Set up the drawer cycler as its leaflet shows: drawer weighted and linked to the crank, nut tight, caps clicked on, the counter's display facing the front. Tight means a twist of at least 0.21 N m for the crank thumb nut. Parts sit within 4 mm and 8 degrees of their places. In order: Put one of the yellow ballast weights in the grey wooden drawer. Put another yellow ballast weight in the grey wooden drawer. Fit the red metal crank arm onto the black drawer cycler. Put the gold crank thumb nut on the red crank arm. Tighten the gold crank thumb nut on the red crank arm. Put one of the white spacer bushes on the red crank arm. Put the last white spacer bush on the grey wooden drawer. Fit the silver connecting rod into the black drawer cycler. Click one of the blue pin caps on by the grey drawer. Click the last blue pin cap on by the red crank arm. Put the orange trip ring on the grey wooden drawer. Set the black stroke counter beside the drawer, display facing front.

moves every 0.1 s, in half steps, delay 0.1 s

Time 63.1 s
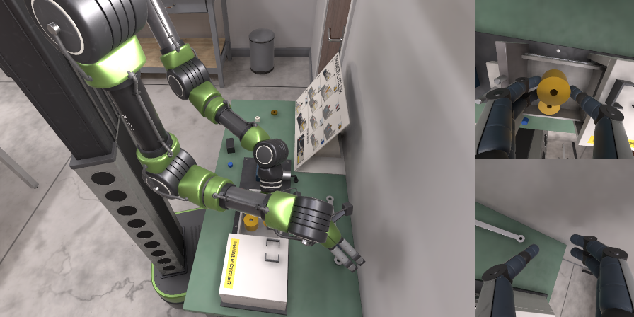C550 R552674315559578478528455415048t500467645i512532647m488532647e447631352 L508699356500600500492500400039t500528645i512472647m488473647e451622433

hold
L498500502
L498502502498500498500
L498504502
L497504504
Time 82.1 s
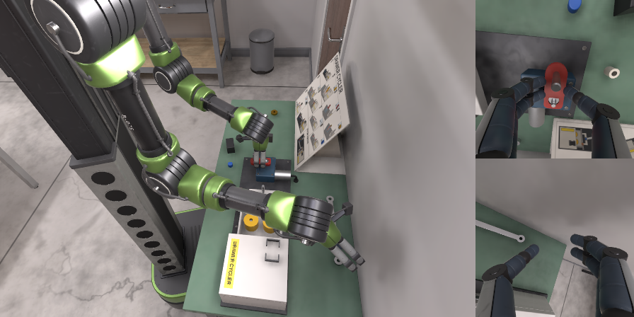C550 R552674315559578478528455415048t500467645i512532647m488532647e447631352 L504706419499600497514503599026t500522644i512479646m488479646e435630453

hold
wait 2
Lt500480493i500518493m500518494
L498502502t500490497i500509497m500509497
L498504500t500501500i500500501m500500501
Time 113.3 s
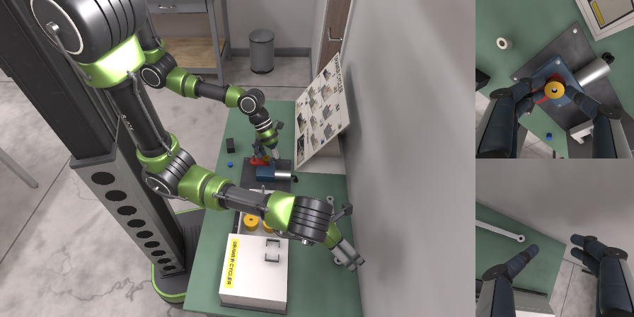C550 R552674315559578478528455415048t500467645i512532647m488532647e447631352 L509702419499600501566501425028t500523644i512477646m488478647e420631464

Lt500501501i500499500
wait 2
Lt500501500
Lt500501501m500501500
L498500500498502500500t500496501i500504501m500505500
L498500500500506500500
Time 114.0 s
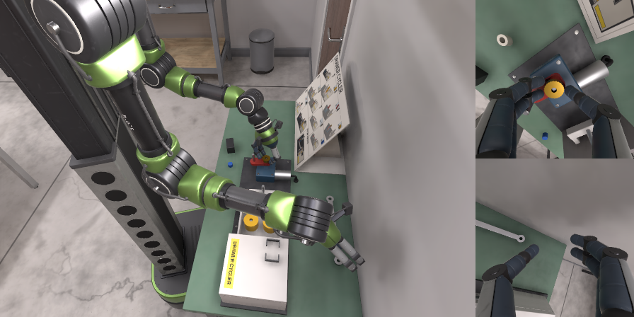C550 R552674315559578478528455415048t500467645i512532647m488532647e447631352 L509702419500600500569500427031t500524645i512476646m488476647e419631464

L498500502500520500500t500495500i500505500m500505500
L498498502500540500500t500498499i500501499m500501499
L496500501500570500500t500492497i500506498m500506498
L496500501500600500500t500486494i500509496m500510496
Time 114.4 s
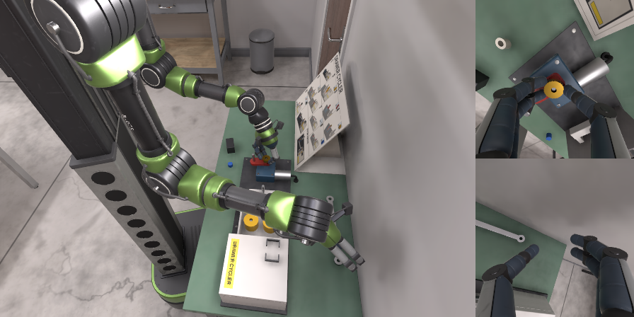C550 R552674315559578478528455415048t500467645i512532647m488532647e447631352 L509702418500600500562500421024t500521646i512480647m488481647e420631464

L494500499500624500500t500484493i500512496m500511496
L494498501498636500500t500483493m500511496
L494496501498642502500t500483493i500511496
L493496503498644502500t500483493i500512496m500512496
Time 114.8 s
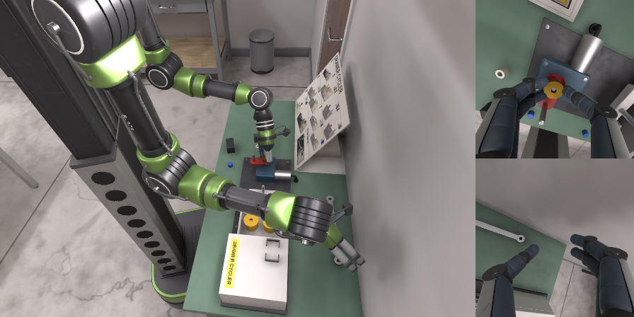C550 R552674315559578478528455415048t500467645i512532647m488532647e447631352 L509703418501600502506501400020t500519644i512482646m488482646e427631461

L493496503500644502500i500513496
L493496503499644504500
L493496503499616504500
L493496503499572504500
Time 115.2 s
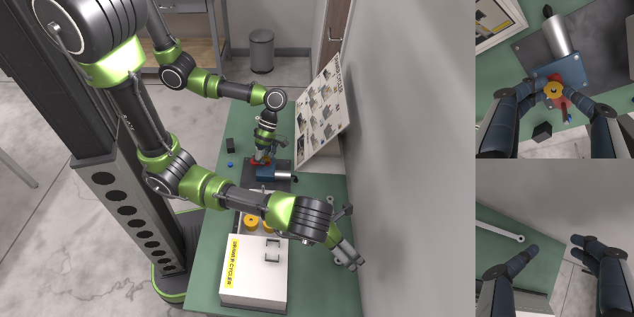C550 R552674315559578478528455415048t500467645i512532647m488532647e447631352 L509703418502600501433502426020t500519644i512482646m488482646e439630457

hold
L495496503500512502500
hold
hold
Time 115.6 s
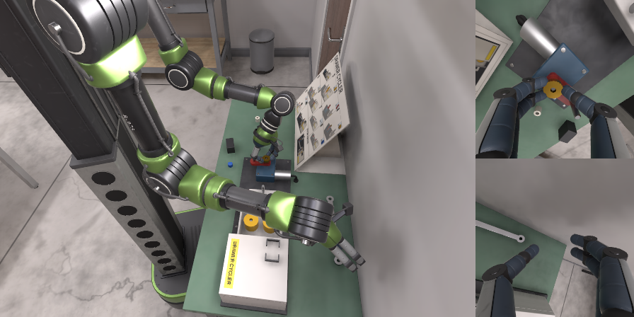C550 R552674315559578478528455415048t500467645i512532647m488532647e447631352 L509703419500600500413500451020t500518644i512481646m488482646e444628455

L496498501
Lt500485495i500514495
L498498502500500500500
hold
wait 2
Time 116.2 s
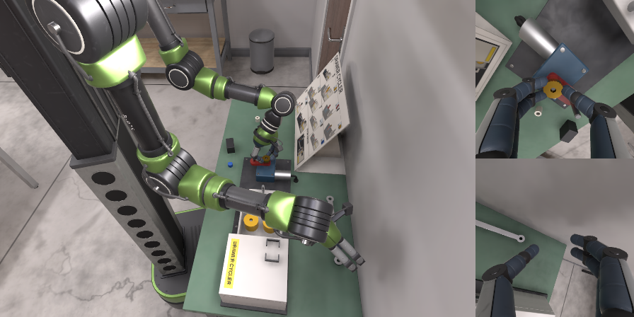C550 R552674315559578478528455415048t500467645i512532647m488532647e447631352 L509703419500600500412500452020t500519645i512481646m488482646e444628455

L498498502500500500500
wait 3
L496498501500492500500t500486494i500512495m500511496
L496498501500480500500t500494498i500506498m500505498
L496498501500448500500t500501500i500499500m500499500
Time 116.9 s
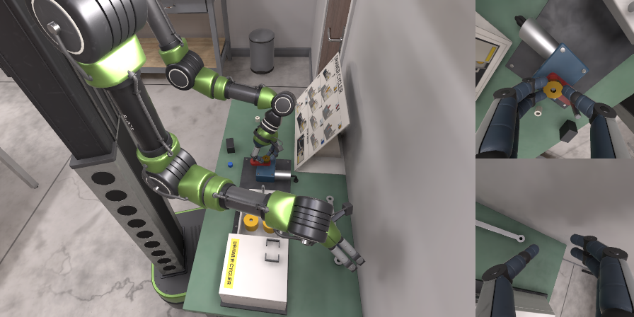C550 R552674315559578478528455415048t500467645i512532647m488532647e447631352 L509703419500600500413500451020t500519645i512481646m488482646e444628455

L496498501500414498500t500502500i500498500m500499500
L498498502500390498500t500503500i500497500m500498500
L498498500500376500500t500503500i500497500m500497500
L500498500498372500500t500503500i500498500
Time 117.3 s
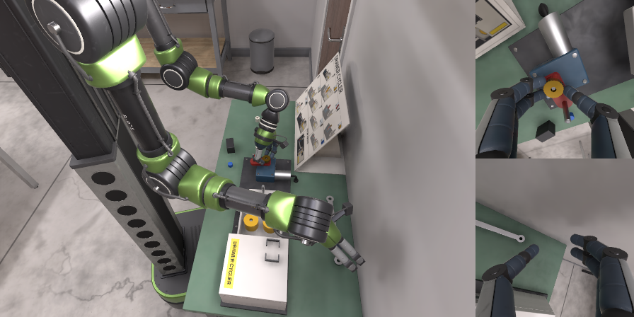C550 R552674315559578478528455415048t500467645i512532647m488532647e447631352 L509703419500600501443501418026t500522645i512478646m488479646e439630457

L500498500498372498500
L502498500498372498500t500502500i500499500m500499500
L502498500498372498500m500499500
L502498500498372498500m500499500
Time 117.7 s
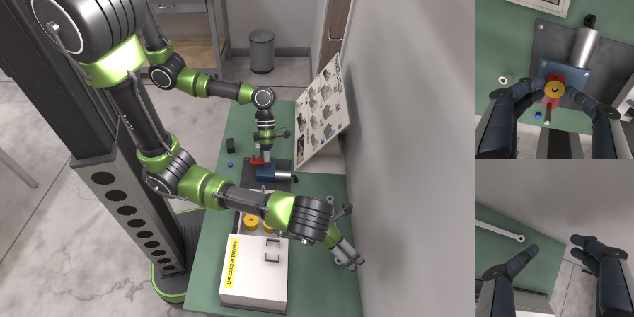C550 R552674315559578478528455415048t500467645i512532647m488532647e447631352 L509703419499600502510502400031t500524645i512476646m488477646e428631461

L500498500499378496500
L500496498497412495500
L500496498497450495500
hold
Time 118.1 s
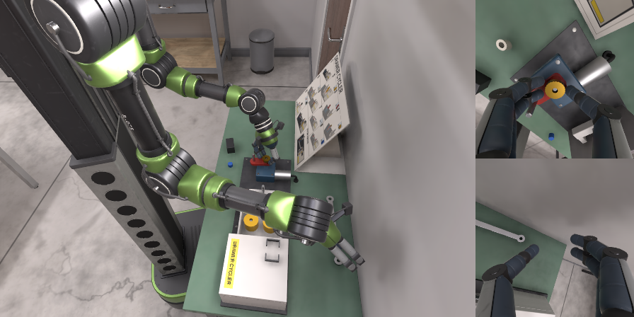C550 R552674315559578478528455415048t500467645i512532647m488532647e447631352 L509703419499600500565501424032t500525645i512476646m488476646e420631464

hold
hold
hold
L498498500500504498500t500496500i500505500m500505500
L498498502500510500500
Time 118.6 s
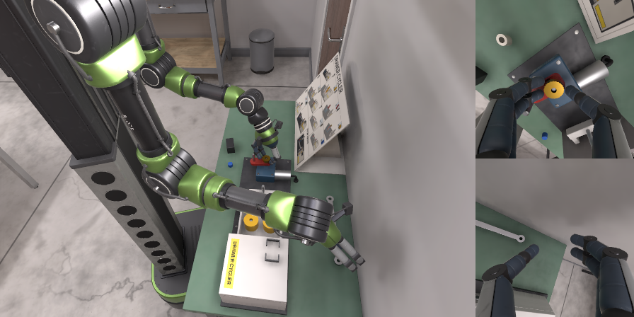C550 R552674315559578478528455415048t500467645i512532647m488532647e447631352 L509703418500600500569500427032t500525645i512476646m488476646e419631464

L498500502500528500500t500496500
L498500502500550500500t500496500i500504500m500504500
L496500501500584500500t500497499i500503499m500503499
L494500499500612500500t500488496i500509497m500509497
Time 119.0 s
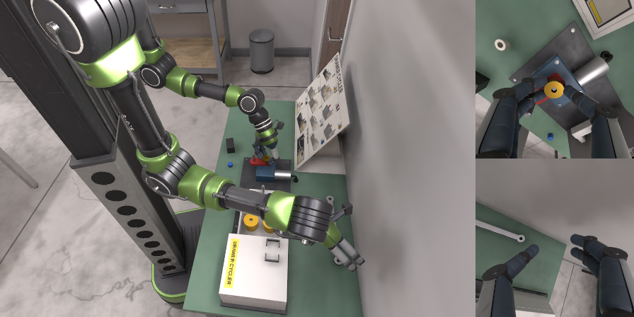C550 R552674315559578478528455415048t500467645i512532647m488532647e447631352 L509702419500600500559500419024t500521645i512481647m488481647e420631464

L494500499500630500500t500480491i500515494m500514494
L494498499498640502500t500480491
L494498501498642502500i500515495m500514495
L494496501498644502500
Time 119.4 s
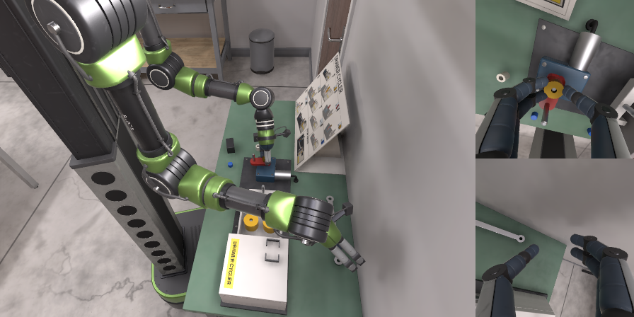C550 R552674315559578478528455415048t500467645i512532647m488532647e447631352 L509703418501600501498501400020t500519644i512482646m488483645e428631461

L493496503500644502500t500481492
L493496503500636502500i500516494m500515495
L493496503499600504500
hold
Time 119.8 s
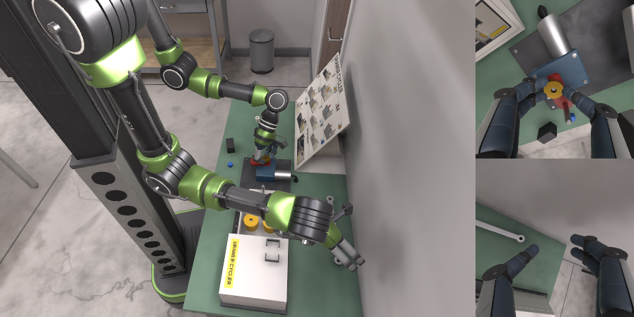C550 R552674315559578478528455415048t500467645i512532647m488532647e447631352 L509703418502600501427502431020t500519644i512482646m488482646e440629457

hold
Lt500483493
hold
hold
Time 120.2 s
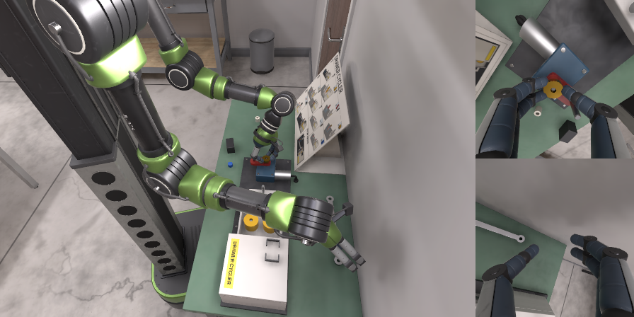C550 R552674315559578478528455415048t500467645i512532647m488532647e447631352 L509703419500600500413500451020t500519644i512482646m488482646e444628455

L496498501500500500500
hold
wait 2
L496498501500492500500t500490496i500510497m500509497
L496498501500478500500t500498500i500502500m500502500
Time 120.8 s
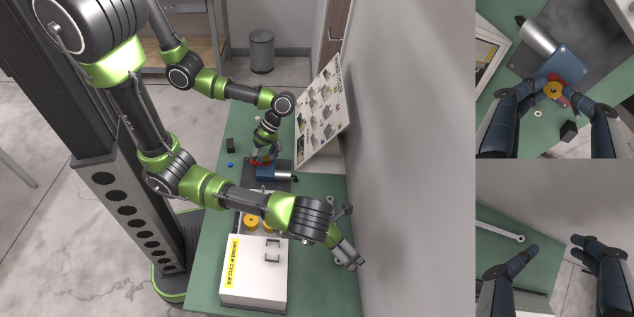C550 R552674315559578478528455415048t500467645i512532647m488532647e447631352 L509703419500600500412500452020t500519644i512482646m488482646e444628455

L496498501500438500500t500501500i500499500m500499500
L496498501500394500500t500502500i500498500m500498500
L498498500500362500500t500503500i500497500m500498500
L500498500498346498500
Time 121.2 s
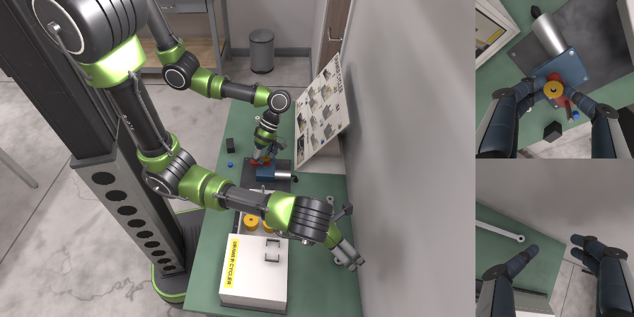C550 R552674315559578478528455415048t500467645i512532647m488532647e447631352 L509703419500600501434501425025t500521644i512479647m488480647e441629457

L500498500498340498500
L502498500496338497500i500499500m500498500
L502496500496346497500i500499500m500498500
L502496498497354495500m500498500
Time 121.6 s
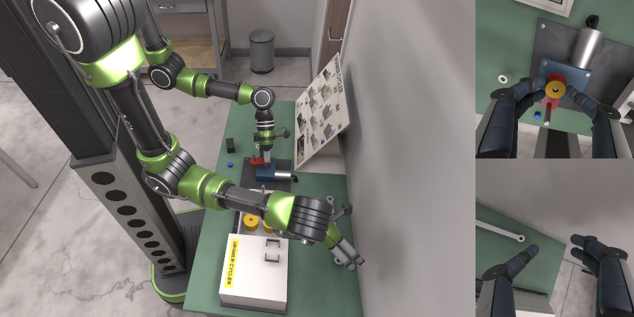C550 R552674315559578478528455415048t500467645i512532647m488532647e447631352 L509703419499600502514502401029t500524645i512477647m488478647e428631461

L502494498497386495500
L503494496495428493500
hold
hold
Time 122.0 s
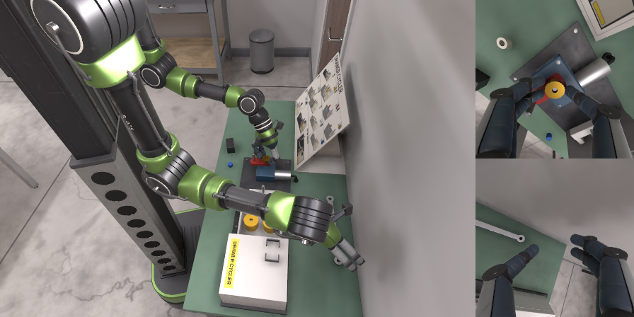C550 R552674315559578478528455415048t500467645i512532647m488532647e447631352 L509703419499600501566501425030t500523645i512477647m488477647e420631464

Lt500501501i500499500m500499500
Lt500502501
L498498500500502500500t500497501i500505500m500505500
L498498502500504500500t500496500
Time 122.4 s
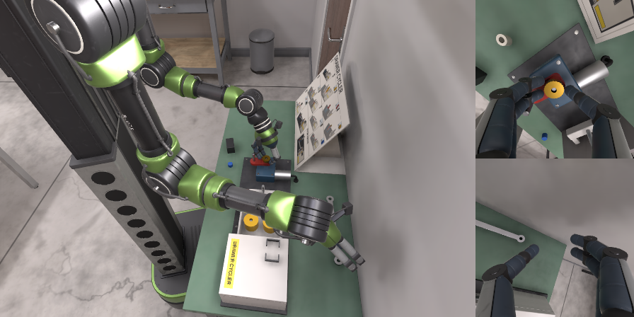C550 R552674315559578478528455415048t500467645i512532647m488532647e447631352 L509703418501600500569500427031t500524645i512476647m488476647e419631464

L498498502500512500500t500495500i500505500m500505500
L498500502500530500500t500499500i500501500m500501500
L498500502500552500500t500491497i500506498m500506498
L496500501500586502500t500484494i500512496m500511496
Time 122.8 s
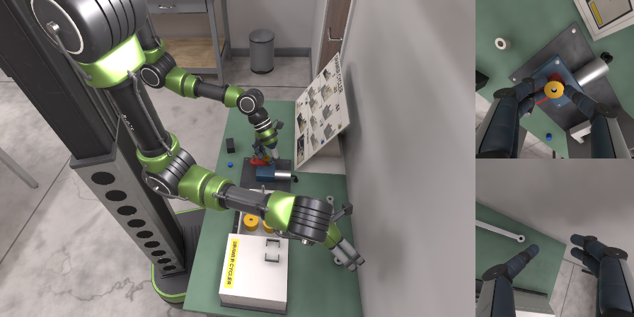C550 R552674315559578478528455415048t500467645i512532647m488532647e447631352 L509703418500600500561500421024t500521646i512480647m488481647e419631464

L496500501500614502500t500483492i500513495m500512495
L494498499500632500500t500482493m500512496
L494498501498640500500t500484494i500511496m500511497
L494498501498644502500t500483494i500512496m500511496
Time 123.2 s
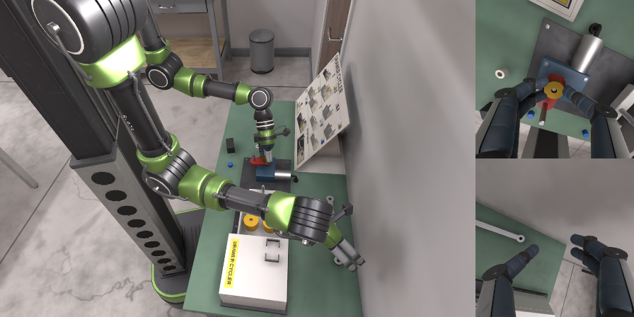C550 R552674315559578478528455415048t500467645i512532647m488532647e447631352 L509703418501600501506501400020t500519645i512482646m488483646e425631462

L493498503500644502500
L493498503500644502500
L493496503499634504500
L493496503499594504500
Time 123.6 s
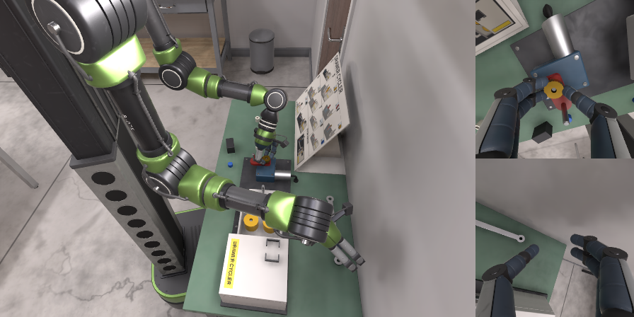C550 R552674315559578478528455415048t500467645i512532647m488532647e447631352 L509703419502600501433502426020t500519645i512482646m488483646e437630458

L493496503499552504500
Lt500485494
Lt500486495
Lm500512496
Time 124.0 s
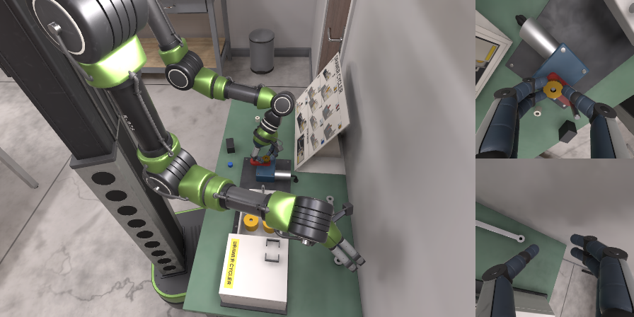C550 R552674315559578478528455415048t500467645i512532647m488532647e447631352 L509703419500600500413500451020t500518645i512481647m488482646e444629455

L498498502500500500500
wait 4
L498498502500500500500
hold
hold
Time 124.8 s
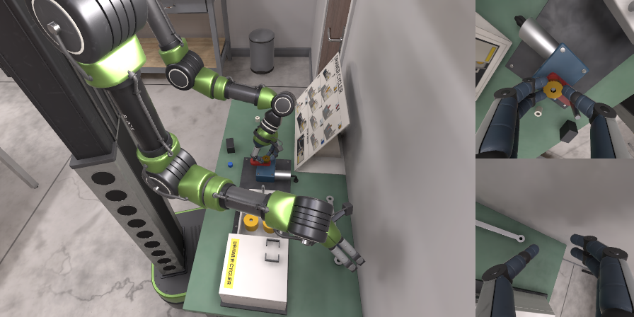C550 R552674315559578478528455415048t500467645i512532647m488532647e447631352 L509703419500600500412500452020t500519645i512481647m488482646e444628455

hold
L498498502500500500500
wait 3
L496498501500492500500t500489496i500510497m500509497
L496498501500478500500t500496499i500503499m500503499
L496498501500438500500t500501500i500499500m500499500
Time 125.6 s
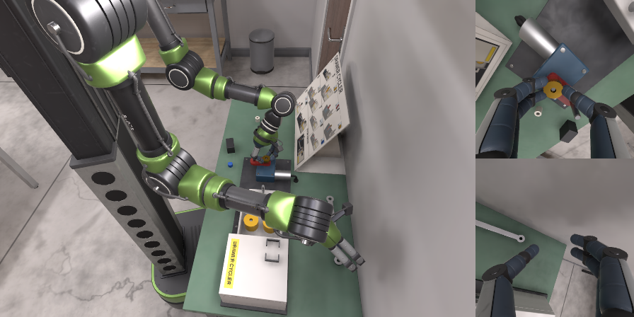C550 R552674315559578478528455415048t500467645i512532647m488532647e447631352 L509703418500600500413500451020t500519645i512481647m488481646e444628455

L498498502500394498500t500502500i500498500m500498500
L498498502500362498500t500503500i500497500m500497500
L498498500498346500500t500503500i500497500m500497500
L500498500498342500500
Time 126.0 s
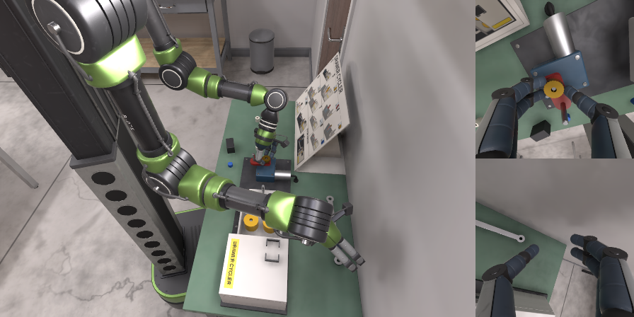C550 R552674315559578478528455415048t500467645i512532647m488532647e447631352 L509703419500600502452502412027t500522645i512478647m488478646e438630458

L502498500496340497500t500502500i500498500
L502498500496348497500m500499500
L502496500497356495500t500501500
L502496498497388495500
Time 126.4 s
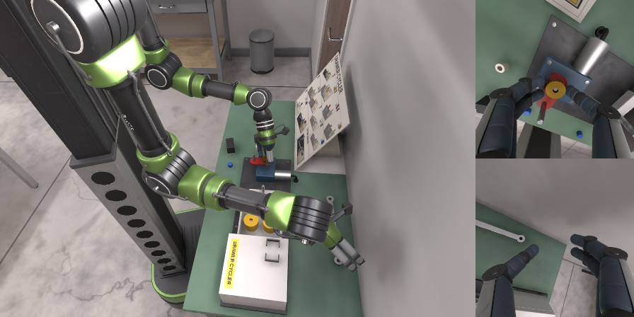C550 R552674315559578478528455415048t500467645i512532647m488532647e447631352 L509703419498600502535502406031t500525645i512476647m488476646e425631462

L503494496497430495500
hold
hold
hold
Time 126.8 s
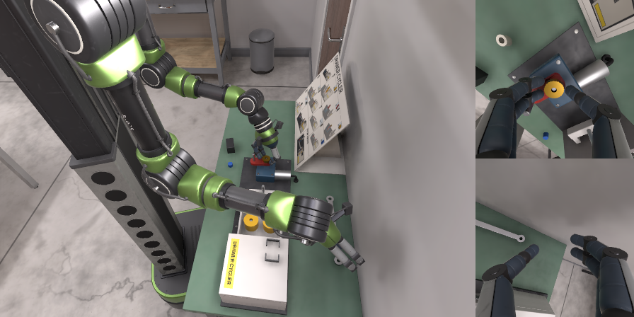C550 R552674315559578478528455415048t500467645i512532647m488532647e447631352 L509703418499600500568500427032t500525645i512476647m488476646e419631464

L498500502500500498500
Lt500501500m500499500
hold
Lt500496500i500506500m500505500
